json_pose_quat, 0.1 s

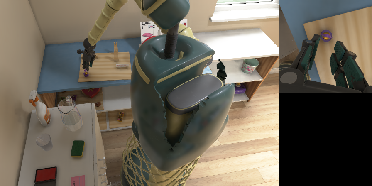R 759 138 129, 22 13 -97, 52 -85 0, 34. Base. Camera -452 505 1230, 53 -38 -76, -56 -83 3
{"arm": {"position": [0.759, 0.138, 0.129], "rotation": [0.035, -0.954, -0.269, -0.127], "gripper": 0.034}, "base": [0.000, 0.000, 0.000]}

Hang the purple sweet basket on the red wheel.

{"arm": {"position": [0.759, 0.138, 0.125], "rotation": [0.037, -0.953, -0.272, -0.129]}, "base": [0.000, 0.000, 0.001]}
